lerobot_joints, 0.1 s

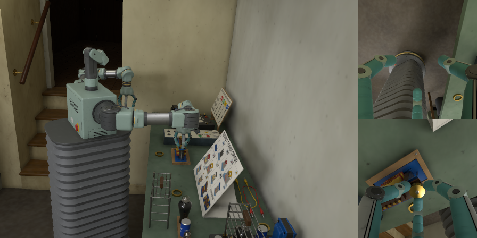R joints 91 29 -99 95 -119 97 36, 520 -130 965, 0 0 -100, -100 0 0, 27, tips 0 -22 146, 20 9 146, -17 11 146. L joints 92 75 -83 116 -127 120 1, 398 401 1049, 1 0 -100, 100 0 1, 81, tips 0 48 146, 42 -25 146, -42 -24 147. Torso joints 417. Base. Camera -449 -1477 1779, 53 77 -36, 84 -54 8
{"right_j1.pos": 91.4, "right_j2.pos": 29.2, "right_j3.pos": -99.3, "right_j4.pos": 94.7, "right_j5.pos": -119.1, "right_j6.pos": 97.3, "right_j7.pos": 35.6, "right_grip.pos": 19, "right_thumb_x.pos": 0.0, "right_thumb_y.pos": -22.1, "right_thumb_z.pos": 146.1, "right_index_x.pos": 19.7, "right_index_y.pos": 9.3, "right_index_z.pos": 146.3, "right_middle_x.pos": -17.2, "right_middle_y.pos": 11.4, "right_middle_z.pos": 146.0, "left_j1.pos": 91.7, "left_j2.pos": 74.6, "left_j3.pos": -82.8, "left_j4.pos": 116.1, "left_j5.pos": -127.2, "left_j6.pos": 120.0, "left_j7.pos": 0.6, "left_grip.pos": 57, "left_thumb_x.pos": 0.0, "left_thumb_y.pos": 47.9, "left_thumb_z.pos": 146.1, "left_index_x.pos": 42.3, "left_index_y.pos": -24.6, "left_index_z.pos": 146.4, "left_middle_x.pos": -42.1, "left_middle_y.pos": -24.3, "left_middle_z.pos": 146.7, "t1.pos": 416.7, "forward.pos": 0.0, "left.pos": 0.0, "turn_left.pos": 0.0}

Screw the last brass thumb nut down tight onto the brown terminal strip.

{"right_j1.pos": 91.4, "right_j2.pos": 29.2, "right_j3.pos": -99.3, "right_j4.pos": 94.5, "right_j5.pos": -119.1, "right_j6.pos": 97.3, "right_j7.pos": 35.6, "right_grip.pos": 23, "right_thumb_x.pos": 0.0, "right_thumb_y.pos": -24.1, "right_thumb_z.pos": 146.1, "right_index_x.pos": 22.0, "right_index_y.pos": 11.5, "right_index_z.pos": 146.3, "right_middle_x.pos": -20.1, "right_middle_y.pos": 13.0, "right_middle_z.pos": 146.1, "left_j1.pos": 91.7, "left_j2.pos": 74.5, "left_j3.pos": -82.8, "left_j4.pos": 116.0, "left_j5.pos": -127.2, "left_j6.pos": 120.1, "left_j7.pos": 0.6, "left_grip.pos": 57, "left_thumb_x.pos": 0.0, "left_thumb_y.pos": 47.8, "left_thumb_z.pos": 146.1, "left_index_x.pos": 42.0, "left_index_y.pos": -24.4, "left_index_z.pos": 146.4, "left_middle_x.pos": -41.8, "left_middle_y.pos": -24.0, "left_middle_z.pos": 146.7, "t1.pos": 416.7, "forward.pos": 0.0, "left.pos": -0.1, "turn_left.pos": 0.0}
